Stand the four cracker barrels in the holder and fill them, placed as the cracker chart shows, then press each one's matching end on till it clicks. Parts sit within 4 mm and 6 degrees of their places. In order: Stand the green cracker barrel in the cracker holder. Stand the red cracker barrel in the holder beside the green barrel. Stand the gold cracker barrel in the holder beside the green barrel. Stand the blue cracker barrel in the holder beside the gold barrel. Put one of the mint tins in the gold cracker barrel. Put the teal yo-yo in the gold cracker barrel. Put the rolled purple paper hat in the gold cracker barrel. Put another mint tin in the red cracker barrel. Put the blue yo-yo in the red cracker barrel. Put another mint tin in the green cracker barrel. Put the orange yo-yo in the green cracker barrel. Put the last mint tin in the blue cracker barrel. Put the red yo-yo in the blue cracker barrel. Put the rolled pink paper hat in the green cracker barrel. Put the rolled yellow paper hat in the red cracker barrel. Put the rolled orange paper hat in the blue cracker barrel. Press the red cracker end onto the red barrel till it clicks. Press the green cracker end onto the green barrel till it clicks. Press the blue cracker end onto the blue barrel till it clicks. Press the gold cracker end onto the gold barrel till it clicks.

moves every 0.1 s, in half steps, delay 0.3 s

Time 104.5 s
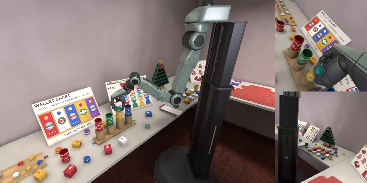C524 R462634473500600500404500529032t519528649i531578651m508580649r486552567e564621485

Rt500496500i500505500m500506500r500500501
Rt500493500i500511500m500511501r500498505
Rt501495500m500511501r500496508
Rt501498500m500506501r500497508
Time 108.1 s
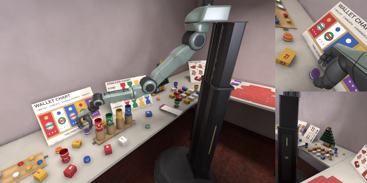C524 R402667460500600500404500528050t520521649i531590651m508591650r486548579e513590474

R500522500
R500512500
hold
hold
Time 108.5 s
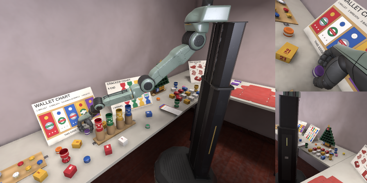C524 R401674460500600500404500528050t520521649i531590651m508591650r486548579e510586474

hold
Rt500504500i499494500m500496500
Rt500505500i499493500m500495500
Rt500505500i500493500m500495500
Rt500505500i500493500m500495500
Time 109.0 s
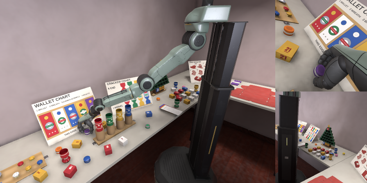C524 R401675460500600500404500528050t520521649i531590651m508590650r486548579e510586474

Rt500505500i500493500m500495500
Rt499505500i500493500m500495500
Rt499500500i500498499m500495500
Rm500495500
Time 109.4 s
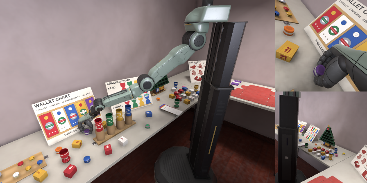C524 R401675460500600500404500528035t520527649i531580651m508583650r486548579e510586474

Rt501505499i500495499m500499499
Rt501510498i500494499m500499499r500500499
Rt501512498i499494499m500498499r500500496
hold
